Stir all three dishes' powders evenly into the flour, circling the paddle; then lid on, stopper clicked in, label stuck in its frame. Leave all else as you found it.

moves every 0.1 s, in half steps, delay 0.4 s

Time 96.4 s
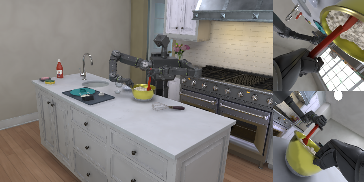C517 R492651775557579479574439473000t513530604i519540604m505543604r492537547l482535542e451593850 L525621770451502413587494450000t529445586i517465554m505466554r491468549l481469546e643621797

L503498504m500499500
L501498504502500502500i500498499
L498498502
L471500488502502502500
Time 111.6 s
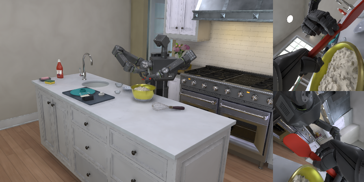C517 R524635796552585491583452528012t513528604i520553605m504553604r492533553l482533548e456581852 L523643770453585478588547494000t529445586i517465553m505466554r492468549l482469546e626584803

Rr500500498 Lt499505505i499504510m499501504r500500501
Rr500500498l500500498 Lt499520514i499500533m499500518r500504509l501502503
Rt502523490r500501498l500501498 Lt490541520i501475549m499478544r499492538l501501521
Lt488551513i504446539m499450545r498461551l498482540
Lt487545503i502449517m499452529r498445540l494450536
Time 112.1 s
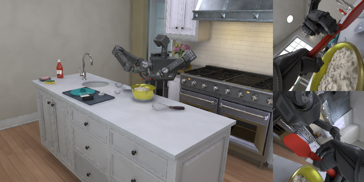C517 R524635796552585491583452528012t513528604i520553605m505553605r492533550l482534545e456581852 L523643770453585478588547494000t529446586i518465554m505466554r491469550l482469547e626584803

Lt491527497i498471501m499469508r499450514l494444516
Rr499501499 Lt495513497i498489498m500484500l498465499
Lr500489498l500485494
Ll500494497
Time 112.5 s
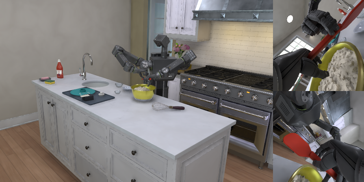C517 R524635795552585491583452528012t513528604i520553605m506553605r492534548l482535543e456581852 L523643770453585478588547494045t520491607i520430607m504435604r490450598l480463581e626584803

Rt501519492i498490496m499490495r500501500 L509484507
Rt501517494i498491497m499491496 L521464511m500499500e516472514
Rt501516494 L534438515502502500500e522448529
Ri499492498 L547422512504504503500e520430543
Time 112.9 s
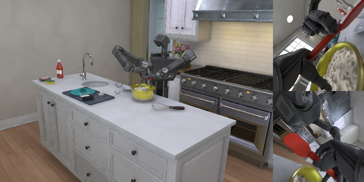C517 R524635796552585491583452528012t513528604i520553605m506553605r491535547l482535543e456581852 L523643770453585478588547494080t513510603i518412605m503412606r490412603l477416588e626584803

Rt501517494 L547422494509510505500e507438541
Rt501519493i499490497 L543434467517516508500e495470520
L532458444523520511500e485516490
L525478433527522512500e481554463
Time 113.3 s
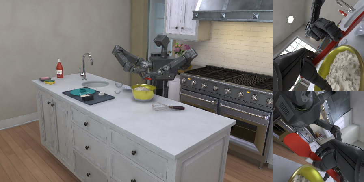C517 R524635795552585491583452528013t513527604i520552605m505552605r492536547l482535543e456581852 L526638771452585478588547494080t513511603i518411604m503411605r490411602l476412586e629579805

R485504494502506502500 L517492434525520509500e478574455
R461510489503512504500t502518493i498492497 L514496443521518509500e478578457
R434518483507522509500 L511498465513512506500
R412524478509528511500
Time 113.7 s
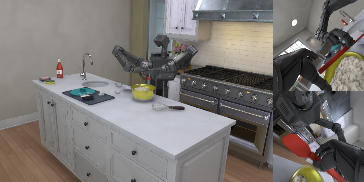C517 R524635796552585491583452528012t513527604i520552605m505552605r492536547l482535543e456581852 L533626767447584490585552491080t513511603i518411604m503410605r490411602l476412586e629573810

R399528472512532514500
R393530469512534516500t502519493i499490497m500490496
R390530465514536516500t502520493
R388532465514538516500
